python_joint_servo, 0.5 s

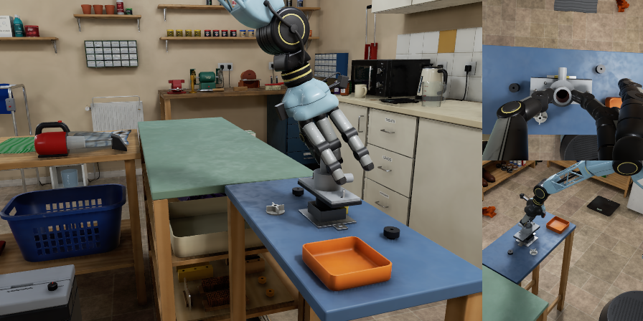R joints -44 46 -38 99 33 26 95, 815 179 994, 35 -10 -93, -21 -98 3, 25, tips 0 -26 175, 30 107 170, 0 23 177, -30 107 170. Torso joints 574. Camera 283 -452 1204, 44 86 -25, 89 -46 -2
arm.servo_j([-0.776, 0.808, -0.665, 1.729, 0.570, 0.461, 1.655])
arm.gripper.move(0.025)
arm.move_thumb(0.000, -0.026, 0.175)
arm.move_index(0.030, 0.107, 0.170)
arm.move_middle(0.000, 0.023, 0.177)
arm.move_ring(-0.030, 0.107, 0.170)
torso.move(0.574)

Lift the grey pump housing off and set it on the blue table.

arm.servo_j([-0.795, 0.782, -0.695, 1.723, 0.550, 0.499, 1.668])
arm.gripper.move(0.010)
arm.move_thumb(0.000, 0.000, 0.164)
arm.move_index(0.030, 0.098, 0.175)
arm.move_middle(0.000, -0.016, 0.157)
arm.move_ring(-0.030, 0.099, 0.174)
